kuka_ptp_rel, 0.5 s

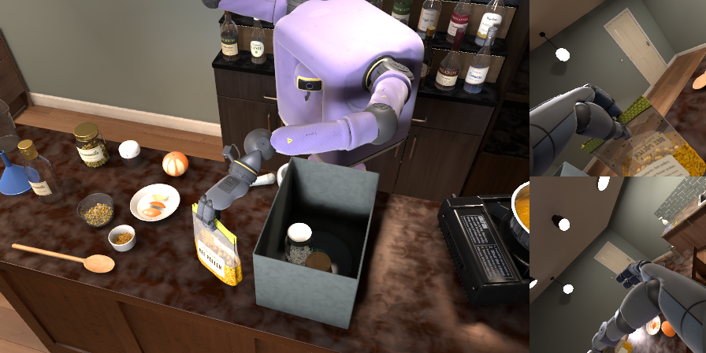R joints 101 38 -30 130 57 -84 148, 369 -114 510, 37 93 10, 93 -36 -5, 83, tips 17 -11 104, 26 92 107, 7 92 107. L joints 116 46 -111 64 62 -49 54, 705 451 199, 35 14 -93, -86 -36 -37, 0, tips 18 -28 108, 26 -44 108, 7 -44 108. Torso joints 420. Camera 891 1082 988, -32 -63 -71, -88 48 -3

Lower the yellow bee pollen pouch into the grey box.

L: PTP_REL {A1 1.54, A2 -0.93, A3 1.46, A4 -2.01, A5 2.21, A6 -1.90, A7 -3.44}
